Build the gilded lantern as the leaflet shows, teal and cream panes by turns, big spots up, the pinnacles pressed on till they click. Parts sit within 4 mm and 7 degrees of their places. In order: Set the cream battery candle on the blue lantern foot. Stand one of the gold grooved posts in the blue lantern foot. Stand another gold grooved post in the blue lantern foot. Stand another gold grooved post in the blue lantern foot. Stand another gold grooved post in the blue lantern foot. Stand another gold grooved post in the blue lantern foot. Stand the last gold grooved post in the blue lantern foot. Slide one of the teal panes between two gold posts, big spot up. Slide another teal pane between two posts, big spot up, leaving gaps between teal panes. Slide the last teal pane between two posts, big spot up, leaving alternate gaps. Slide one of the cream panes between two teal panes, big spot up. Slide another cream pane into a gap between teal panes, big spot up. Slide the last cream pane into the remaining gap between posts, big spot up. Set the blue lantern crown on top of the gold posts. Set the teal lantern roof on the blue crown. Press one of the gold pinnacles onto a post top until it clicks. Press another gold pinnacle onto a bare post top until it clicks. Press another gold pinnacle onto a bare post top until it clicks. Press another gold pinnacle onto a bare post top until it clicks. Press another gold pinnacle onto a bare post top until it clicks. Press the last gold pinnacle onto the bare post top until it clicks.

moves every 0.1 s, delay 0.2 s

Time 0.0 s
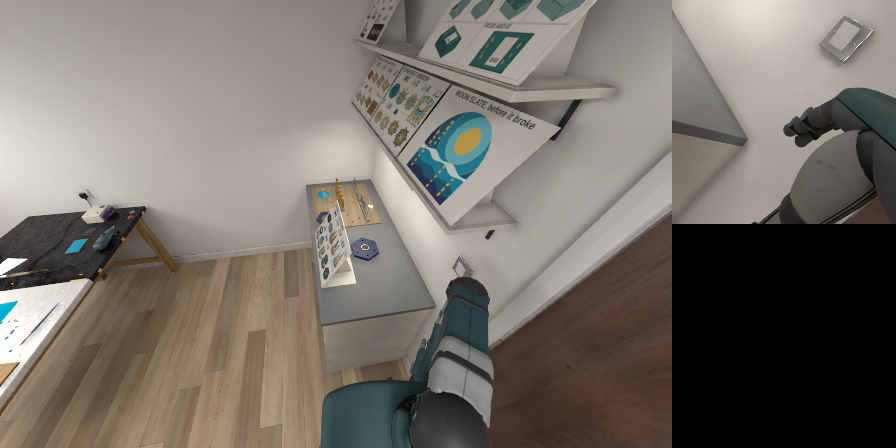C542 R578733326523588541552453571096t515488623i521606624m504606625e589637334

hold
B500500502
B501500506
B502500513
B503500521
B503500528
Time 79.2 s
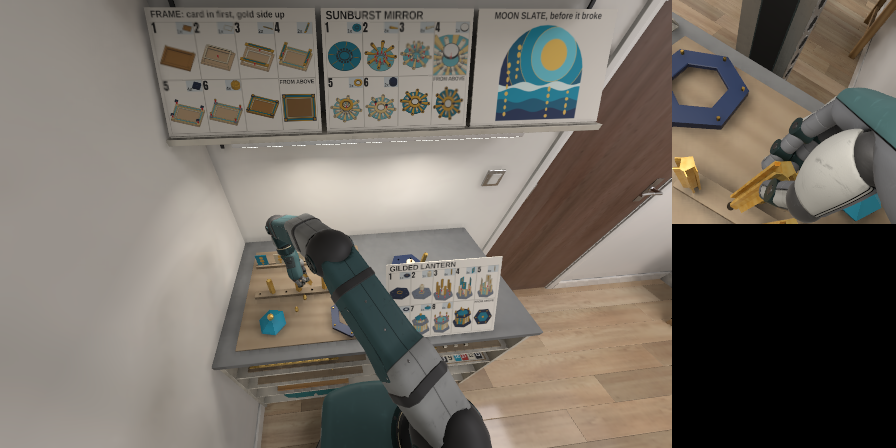C542 R472680380526593527507526404005t515538623i524557625m507558624e498585328

R526457505506527491500t502510497i498493498
R531458505507533489500t502512496i498492497m499495498
R534464507508537488500t502513495i498491496m499494497
R536470508509539487500t502514495
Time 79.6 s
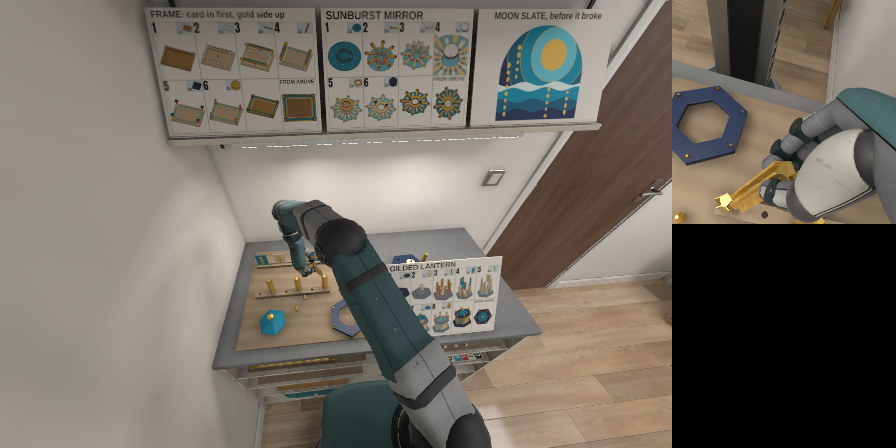C542 R483663382547586521476535410005t515538623i524557625m507558624e505575327

R538474508508541487500
R538476508508542487500t502511496i498492497m500495498
R538476509507542487500t502508497i499493498m500497499
R537476509506542487500
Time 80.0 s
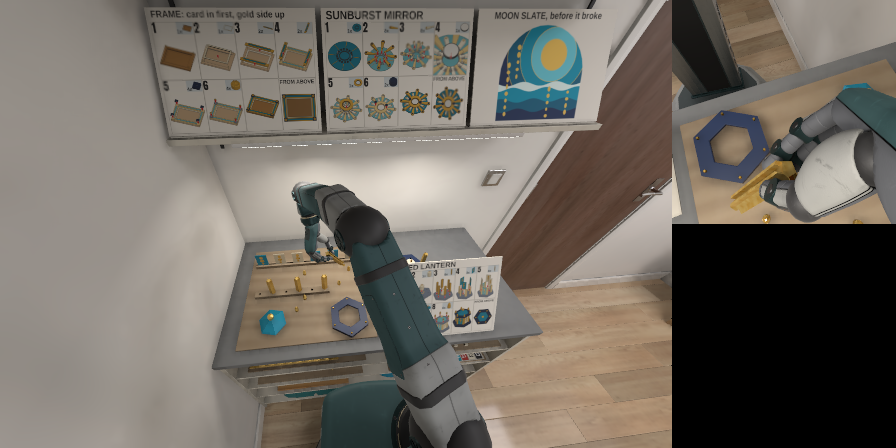C542 R499651384567574497439553441004t515538623i524556625m506558624e515570329

R538477509506543486500
R538477509505543487500
R539478509505542487500
R539479509504542487500
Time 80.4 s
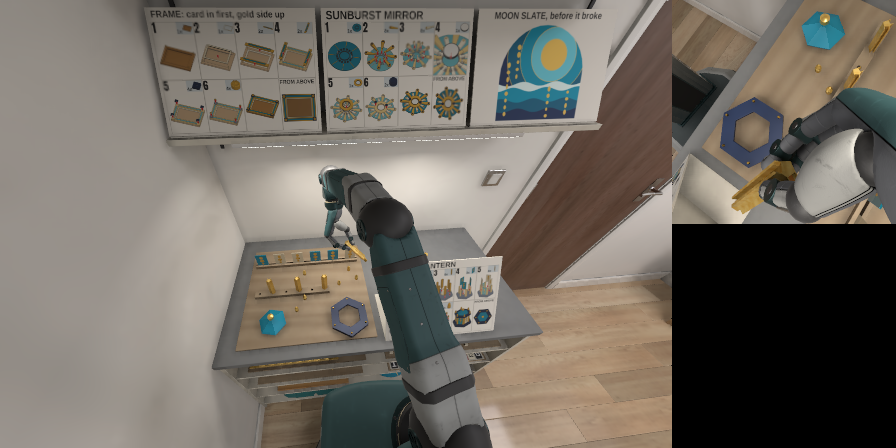C542 R516640387567562459429569489005t515537623i524556625m506558624e525568331

R539483508504543487500
R539487508503543487500
R540492507502542487500
R540497507502542487500
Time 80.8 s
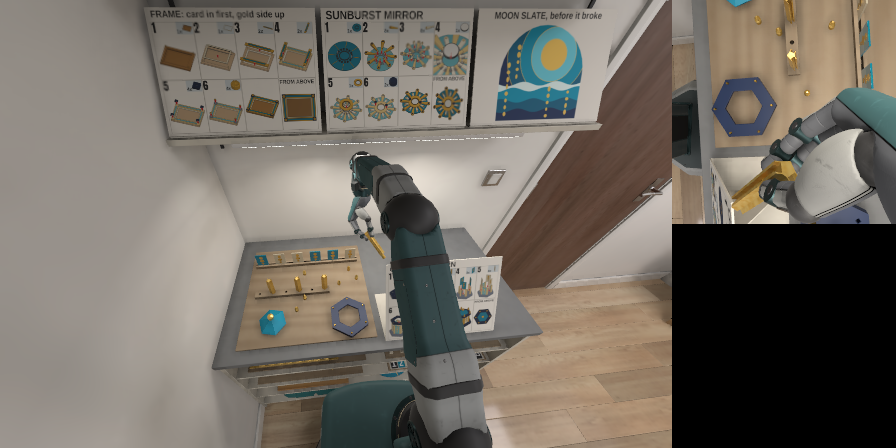C542 R532633389542555427451581533005t515537623i524556625m506558624e536567332

R540500507502543487500
R541500506501543487500
R541500505500542487500
R541501505500543487500
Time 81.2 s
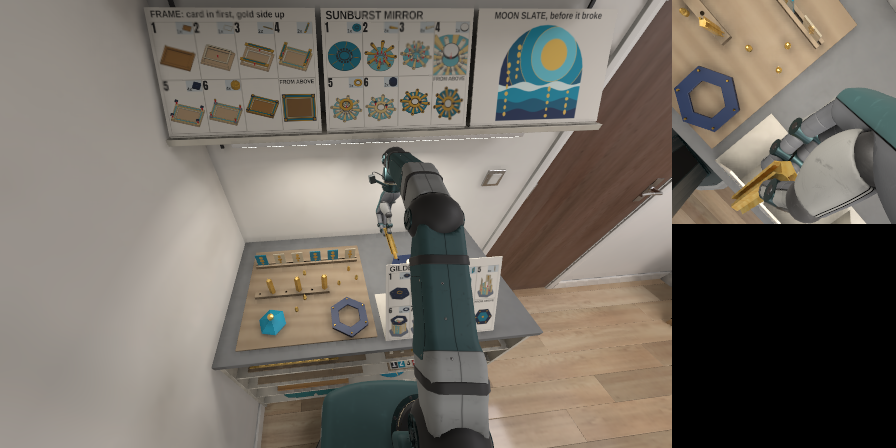C542 R549632391501552415495585552005t515537623i524556625m506558624e548567333

R541501504500543487500t502510497
R541501503499543487500
R541503503499542488500t502512496i498492497m500495498
R540508503499541488500t502513495i497491496
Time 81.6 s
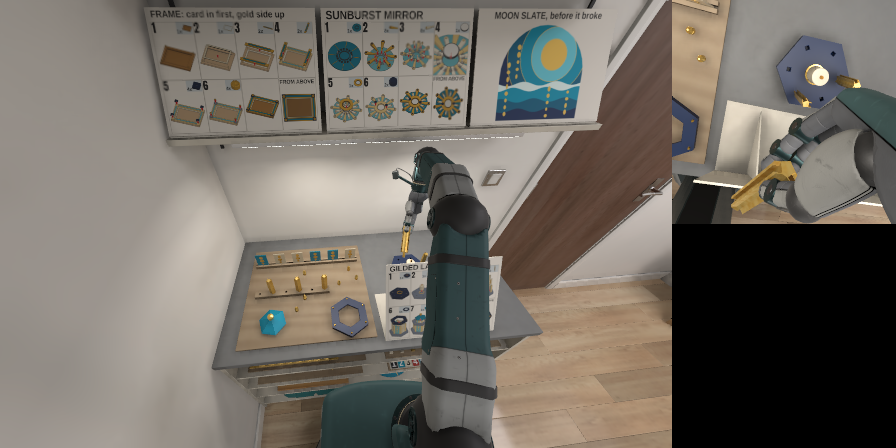C542 R565632393459555427541582539005t515538623i524556625m506558624e558568331

R539517503498541488500t502514495i497490496m500494497
R537527502498540488500
R535540502498538489500
R533549502497536490500
